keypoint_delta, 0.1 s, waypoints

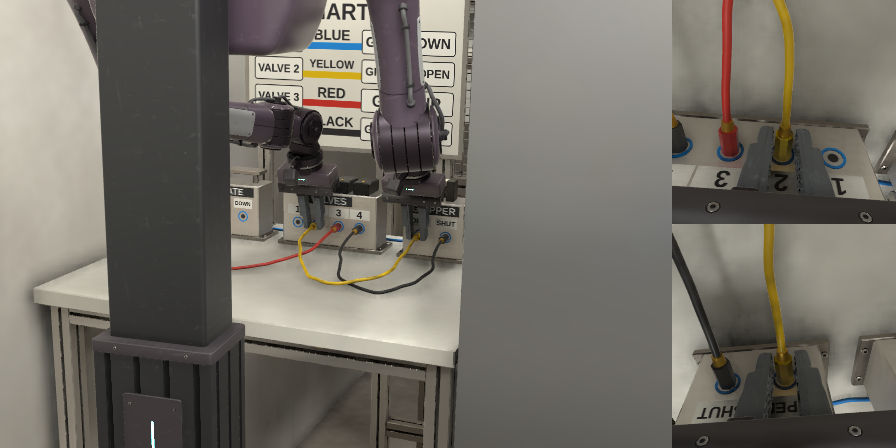R 159 419 1668, 11 95 29, -93 0 37, 17. L -39 419 1746, 12 95 28, -93 0 38, 17. Base. Camera 478, 0 24 97, 100 -1 0

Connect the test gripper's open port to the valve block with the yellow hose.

R499500500514500493486500506 L500499499485500507514500496 B501500500
